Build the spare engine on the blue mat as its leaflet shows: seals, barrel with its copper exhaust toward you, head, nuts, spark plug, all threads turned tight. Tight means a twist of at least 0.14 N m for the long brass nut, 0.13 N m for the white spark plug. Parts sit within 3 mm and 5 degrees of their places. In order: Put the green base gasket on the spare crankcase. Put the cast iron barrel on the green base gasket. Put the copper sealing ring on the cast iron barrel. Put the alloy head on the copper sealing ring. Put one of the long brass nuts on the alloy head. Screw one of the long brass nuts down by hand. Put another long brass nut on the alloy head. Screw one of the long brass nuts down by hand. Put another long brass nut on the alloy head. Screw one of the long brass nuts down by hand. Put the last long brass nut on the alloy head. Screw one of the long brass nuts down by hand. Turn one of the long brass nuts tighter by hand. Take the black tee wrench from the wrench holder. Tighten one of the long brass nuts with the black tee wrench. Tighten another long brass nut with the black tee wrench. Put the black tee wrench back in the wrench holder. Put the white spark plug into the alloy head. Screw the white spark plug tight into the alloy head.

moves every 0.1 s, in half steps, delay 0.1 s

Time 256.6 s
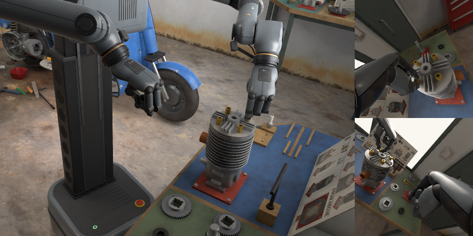C534 R494616429512599493588486455000t524544581i523547624m506544575r487541567e379554441 L563630455500600500514500599000t516464623i524444625m506455564r486458556e565580568

hold
hold
L502498499500500500500
hold
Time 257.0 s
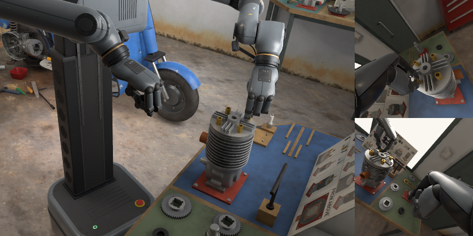C534 R494616429512599493588486455000t524544581i523547624m506544575r487541567e379554441 L563630455501600500515500599000t516463623i524445624m506455564r486458556e565580568

L500500500
hold
hold
hold
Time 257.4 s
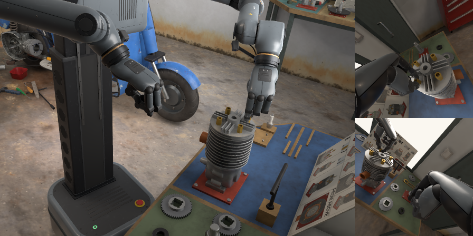C534 R494616429512599493588486455000t524544581i523547624m506544575r487541567e379554441 L562630455501600499515500599000t516464623i524444625m506455564r486458556e565580568

hold
hold
Lt504479492i498520490
Lt501493498i499507498
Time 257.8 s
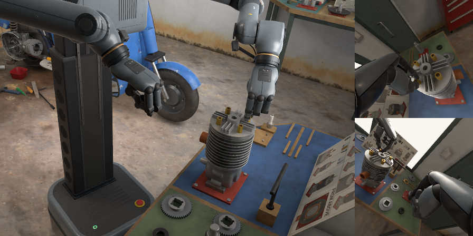C534 R494616429512599493588486454000t524544581i523547624m506544575r487541567e379554441 L562630455501600500515500599000t515464623i524444625m506455564r486458556e565580568

Lt501500500i500500499
Lt501500499i500500499
Lt500502500i500498500
Lt500502500i500498500m500500501r500500501
Lt500505500i500494500m500501503r500501503
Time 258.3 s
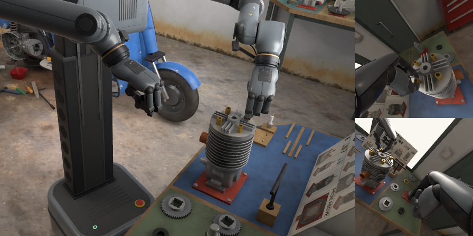C534 R494616429512599493588486455000t524544581i523547624m506544575r487541567e379554441 L563630455501600500515500599001t515467623i524443624m506455564r486458557e565580568

Lt501503500m500500506r500502506
Li500496501m500500506r500502506
Li500497501m500500506r500501506
Li500497501m500501505r500500504
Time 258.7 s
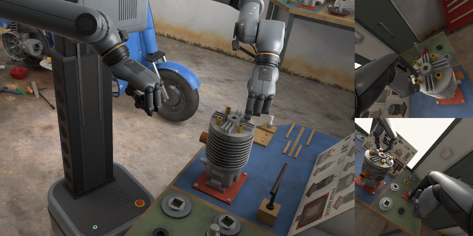C534 R494616429512599493588486455000t524544581i523547624m506544575r487541567e379554441 L563629455501600499515501599005t516469623i525440624m506456571r487460564e565580568

L498500501m500501504r500500503
L498492501503500500500i500497501
L500484500t501501501
L500476500
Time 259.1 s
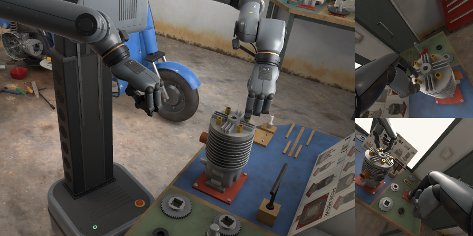C534 R494617429512599494588486455000t524544581i523547624m506544575r487541567e379554441 L563628455500600500515500599007t516470623i525437625m506457575r487460566e565579568

L500476500500492500500
L500478500500480500500
L500478500500462500500
L499476498500446500500
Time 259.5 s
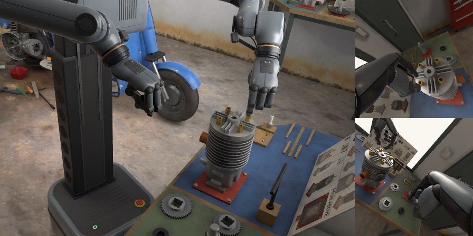C534 R494616429512599493588486454000t524544581i523547624m506544575r487541567e379554441 L563623455500600501499499600007t517471624i525437625m506457575r487460567e565577569

L493476498500432497500
L486482498500422497500
L475494494499416498500
L467504492500414500500
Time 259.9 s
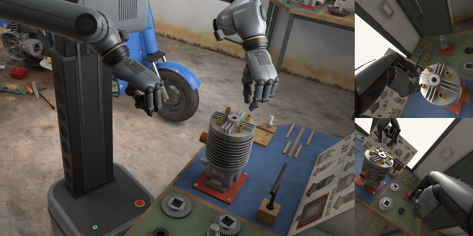C534 R494616429512599493588486454000t524544581i523547624m506544575r487541567e379554441 L560619455500600500446500584007t517471624i525437625m506457575r487460567e565578565

L464510492502414499500e482512426
L464510492500414497500e475508416
L462510493500416497500
L462510493502416499500e458512411
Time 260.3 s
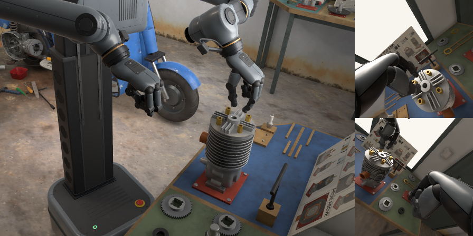C534 R494616429512599493588486454000t524544581i523547624m506544575r487541567e379554441 L552621453500600499406500534007t517471624i525437625m506457575r487460567e560582548

L465510494503418498500e457482412
L465510494503420498500e456458418
L469506496502430499500e460452433
L475504496502440499500e462452446
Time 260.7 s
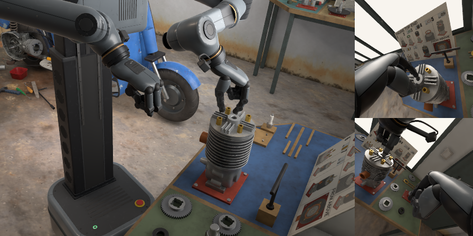C534 R494617428512599493588486454000t524544581i523547624m506544575r487541567e379554441 L545623452500600500403500475007t517471624i525437625m506457575r487460567e551575531

L480504497502452499500e466458458
L486502498500462500500e473468468
L492502499500474500500e481478482
L494502499500486500500
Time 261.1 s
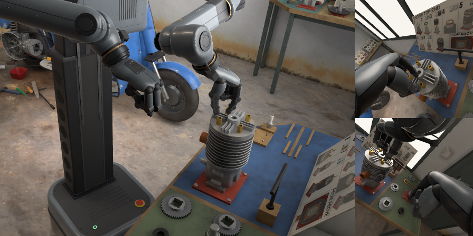C534 R494616429512599493588486455000t524544581i523547624m506544575r487541567e379554441 L541624451501600501415501448007t517471624i525437625m506457575r487460567e545568524

hold
hold
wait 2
L497506500500502500500e501494502
L496514498500506503500e500490500
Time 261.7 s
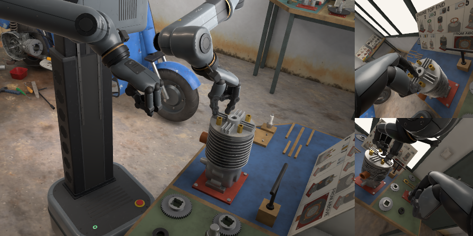C534 R494616429512599493588486454000t524544581i523547624m506544575r487541567e379553441 L541624451500600501416501446007t517471624i525437625m506457575r487460567e544567523

L496518495500506503500e497490500
L499518498500504500500e497490500
L500514500e498492501
L500510500e498492497
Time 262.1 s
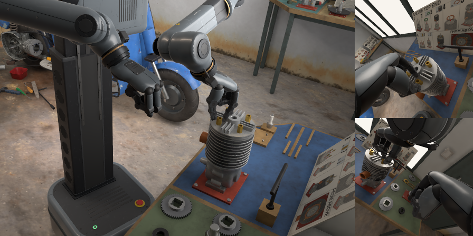C534 R494616429513599494588486454000t524544581i523547624m506544575r487541567e379555441 L540628450500600500414500449007t517471624i525437625m506457575r487460567e543565523

L498510501e496494495
L500508500e497488500
Le496488498
Li500499500
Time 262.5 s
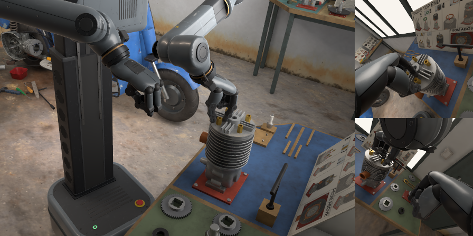C534 R494617429512599493588486454000t524544581i523547624m506544575r487541567e379554441 L540630450500600500414500449007t517471624i525437625m506457575r487460567e543563522

hold
L501504502e499496498
Lt500494500i500505500e499496498
hold
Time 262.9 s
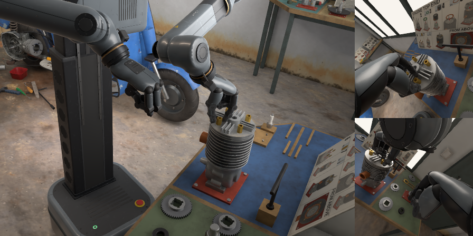C534 R494616429512599493588486455000t524544581i523547624m506544575r487541567e379554441 L540630450500600500414500449007t517470624i525437625m506457575r487460567e542562522

Lt500494500i500505500
L502500499t500498499i500502499
Lt500492498i499508498m500500499r500500499
Lt501486495i499514495m500500497r500500497
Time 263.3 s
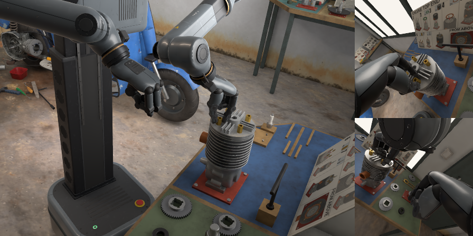C534 R494617429512599494588486454000t524544581i523547624m506544575r487541567e379554441 L540630450500600500414500449000t517466624i525441625m506457575r487460567e542562522

Lt502485495i499514495
Lt501490497i499509497m500500497r500500497
Lt501491497i499508497m500500497r500500497
Lt502489496i499510496m500500497r500500497e498488501
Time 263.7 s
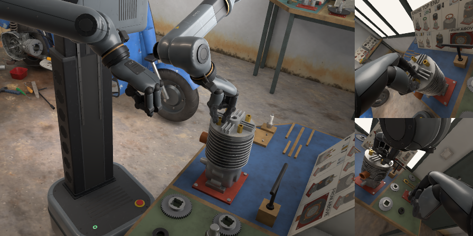C534 R494617428512599494588486454000t524544581i523547624m506544575r487541567e379554441 L540630450500600500414500449000t516463623i524444625m506456571r487460563e542562522

Lt502487496i499512495m500500497r500500497
Lt503485495i499513494m500500497r500500497
Lt502486495i499512495m500500497
L499498506m500500497r500499498
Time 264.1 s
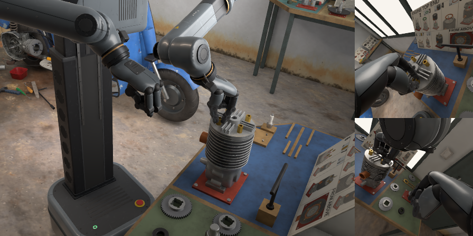C534 R494617428512599494588486454000t524544581i523547624m506544575r487541567e379554441 L540630450499600500414500449000t516463623i524445624m506456567r487460559e542561522

Lm500500497
Lt503487496i499510496m500499498
L500498510500504500500t501495498i499505498m500500501e504490505
L500498513500508500500t500501500i500499500r500501501e505484506
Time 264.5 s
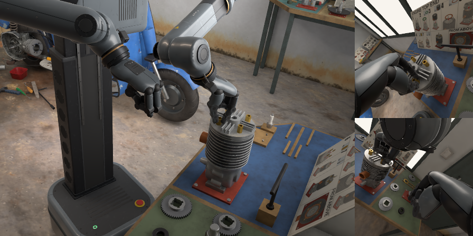C534 R494617428512599494588486454000t524544581i523547624m506544575r487541567e379554441 L540630449500600500414500450000t516462623i524446624m506456564r487459558e542560522

L501498512500516500500i500498500e504472509
L500500510500526500500t499501500i500497500e509472516
L500498507500530500500t499501500i500497500
L501498504500528500500t500501499i500498500
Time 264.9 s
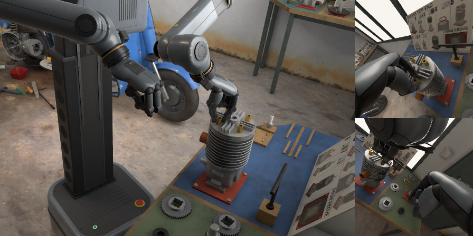C534 R494616429512599494588486455000t524544581i523547624m506544575r487541567e379554441 L540630451500600500407500463001t515467624i524442624m506456566r487460559e544555525

L502500499500518500500
Lm500500501
Lt501501500i500499500m500500503r500500502
Lt501500501i500499501m500500509r500500508
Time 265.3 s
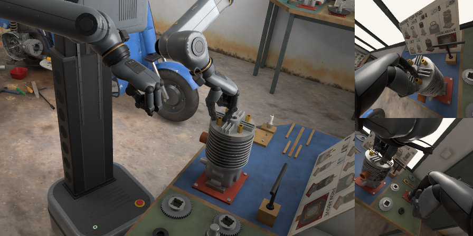C534 R494616429512599493588486455000t524544581i523547624m506544575r487541567e379554441 L541630451500600500404500474002t515468623i525441624m506456566r487460559e545555526

Lt501497501i500502501
hold
Lt501495500i500505500
Lt501494500i500506500
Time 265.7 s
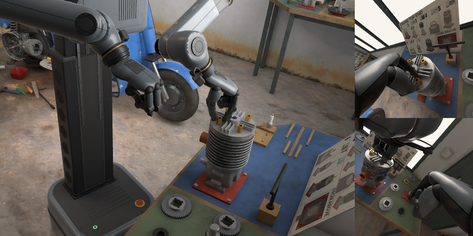C534 R494616429512599493588486455000t524544581i523547624m506544575r487541567e379554441 L541630451500600500404500473001t516466624i525442625m506456575r487460566e545555526

Li499507500
Lt501496499i500505498
Lt502492497i499510495m500500498r500500498
Lt503487495i499514493m500500497r500500497
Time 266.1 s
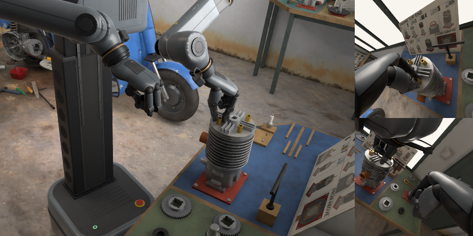C534 R494616429512599493588486454000t524544581i523547624m506544575r487541567e379554441 L541630451500600500404500473000t516463624i524444626m506456575r487460566e545555526

Lt502491497i499510496m500500497
Lt502494498i499507497m500500497r500500497
Lt503494498m500500497r500500497
Lm500500497
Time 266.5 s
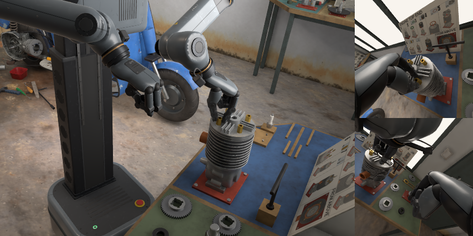C534 R494616429512599493588486454000t524544581i523547624m506544575r487541567e379554441 L541630451500600500404500473000t515463623i524445625m506456570r487460562e545555526

Lr500500498
L500498497500502500500t501497499i500503499m500500501r500499500
L501500494t500499500i500501500r500500501
L501500494500508500500t500501500i500499500
L500500497500514500500t501502500i500497500m500500501r500501502
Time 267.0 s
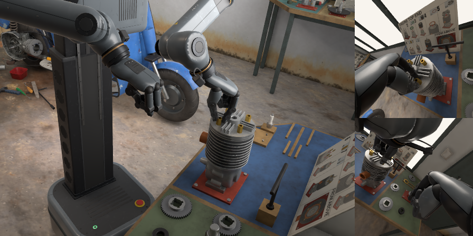C534 R494616429512599493588486455000t524544581i523547624m506544575r487541567e379554441 L541630450500600500403500475000t514464623i524444625m506456570r487459561e545555526

L502502499500516500500t502504500i501495500m500500502r500500502
L502502499500514500500r500500502
L502504499500510500500t502498500i500501500m500500504r500500504
Lt502495500i500504500
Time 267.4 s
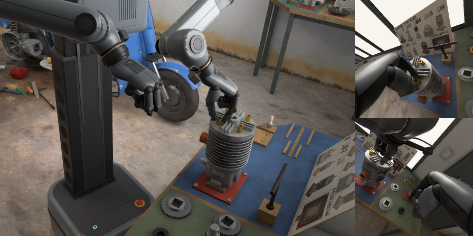C534 R494616429512599493588486455000t524544581i523547624m506544575r487541567e379554441 L541629451501600500401500486003t515468623i525441625m506456572r487460564e546554528

Lt501495500
Lt501495500i500505500
Lt501495500i500505500
Lt501495500i500501500
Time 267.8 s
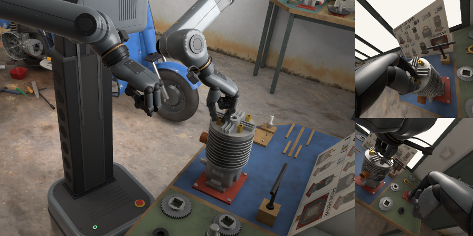C534 R494616429512599494588486454000t524544581i523547624m506544575r487541567e379554441 L541630450500600500401500487000t516464624i524445625m506456575r487460567e546554528

L501502502t502496499i500504499
Lt502489497i499511496m500500498r500500498
Lt503484494i498517493m500500497r500500497
Lt503486495i499514494m500500497r500500497
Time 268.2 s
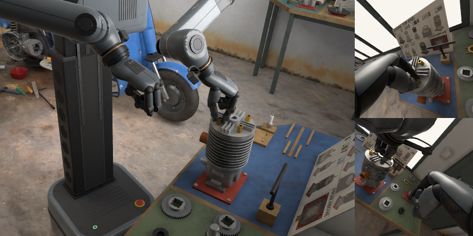C534 R494616429512599493588486454000t524544581i523547624m506544575r487541567e379554441 L541630450500600500401500487000t515463624i524446625m506456574r487460566e546554528

Li499514494m500500497r500500497
Lt504484494i499516493m500500497r500500497
Lm500500497r500500497
Lt504484495m500500497r500500497
Li499516493m500500497r500500497
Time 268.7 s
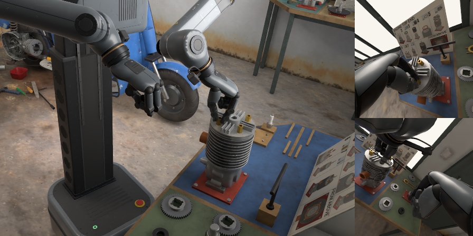C534 R494616429512599494588486454000t524544581i523547624m506544575r487541567e379554441 L541630450500600500401500487000t514463623i524446625m506456569r487460561e546554528

Lt505480493i498519491m500500497
L500500500500518500500t507473488i498526486m500500497r500499498
L501500502501542502500t508471487i498528485
L501500502501554502500i498528484m500499498r500499499e525484536
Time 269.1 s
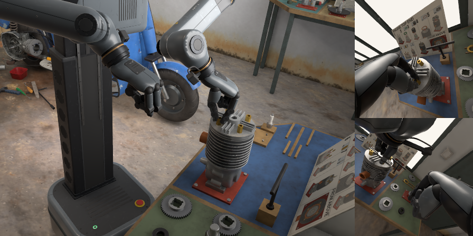C534 R494617428512599494588486454000t524544581i523547624m506544575r487541567e379554441 L541630450500600500400500497000t512462623i524447625m506456565r487459558e549553531

L501500502500554500500r500499499
L502500503498554501500t510471487r500499499
L503502500500556503500
L503502500501556502500e522490543
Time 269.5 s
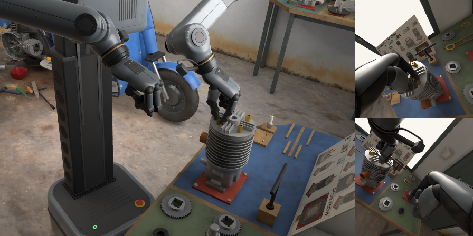C534 R494617428512599494588486454000t524544581i523547624m506544575r487541567e379554441 L541630450500600500407500537000t511463623i524446625m506455563r487458557e554551539

L504502502500556500500
L503502500500556500500
L503502500501556502500
L503502500501556502500
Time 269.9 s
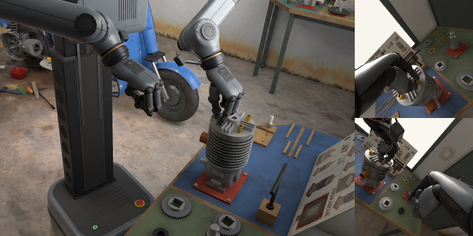C534 R494616429512599494588486454000t524544581i523547624m506544575r487541567e379554441 L541630450501600500430500571000t512464624i524445625m506455563r487458556e558551548

L503502500501556502500t511468486i498530483r500499500e512498533
L503502500498542501500
L503502500498528501500
L502502499500522500500
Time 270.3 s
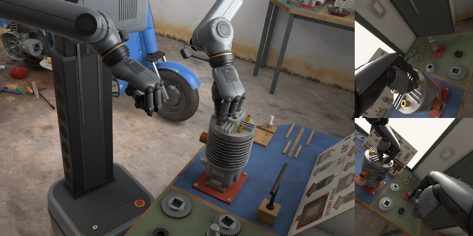C534 R494616429512599493588486455000t524544581i523547624m506544575r487541567e379554441 L541630450500600500459501591000t514462623i524447625m506455563r486457556e560550553

L502502499500520500500
L502502499501518502500
L500500500501520502500e498490504
L500500500500532500500
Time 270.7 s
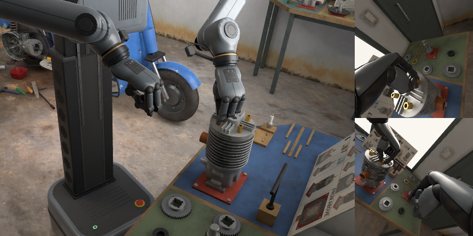C534 R494616429512599493588486455000t524544581i523547624m506544575r487541567e379554441 L542630449500600500473500596000t515462623i524448625m506455563r486457556e560549554

L500502500500546500500t506471487i498528485
L500502500501552502500
L500502500501554502500
L497504500501538502500t508476489e492484489
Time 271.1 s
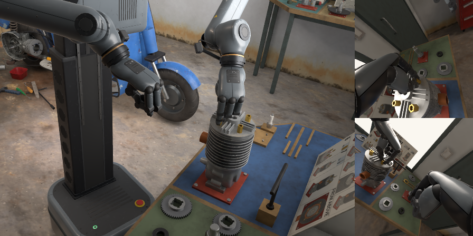C534 R494616429512599493588486454000t524544581i523547624m506544575r487541567e379554441 L542630449500600500506500600000t512452620i524448625m506455563r486457556e559546554

Lt505491495
L498500514502502499500i498521487
R503496510 L502500516
L503500518t504495497
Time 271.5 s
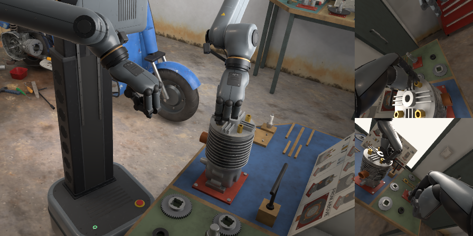C534 R493617428512599494588486454000t524544581i523547624m506544575r487541567e379554441 L541630447500600499518501598000t515441615i523454623m506455563r486457556e558545552

hold
hold
L502496519t503500500i499515491m500500502r500501501
L502490519t502514506i500499497m500500504r500502506
